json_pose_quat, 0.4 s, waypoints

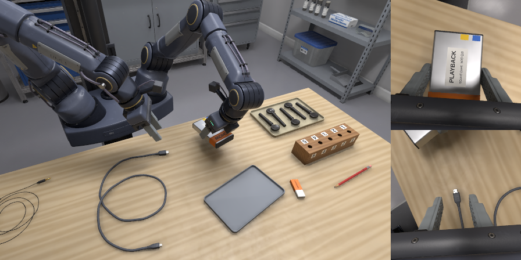R 438 9 106, 18 39 -90, 88 -47 -3, 40. L 491 184 70, -50 -4 -87, -8 100 0, 74. Camera 980 -216 626, -62 42 -66, 54 84 2
{"right": {"position": [0.438, 0.009, 0.106], "rotation": [0.124, -0.839, -0.499, -0.181], "gripper": 0.040}, "left": {"position": [0.491, 0.184, 0.070], "rotation": [0.258, 0.037, -0.965, 0.009], "gripper": 0.074}}

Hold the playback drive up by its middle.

{"right": {"position": [0.437, 0.012, 0.084], "rotation": [0.136, -0.806, -0.541, -0.199]}, "left": {"position": [0.492, 0.170, 0.076], "rotation": [0.257, 0.180, -0.948, 0.050], "gripper": 0.065}}
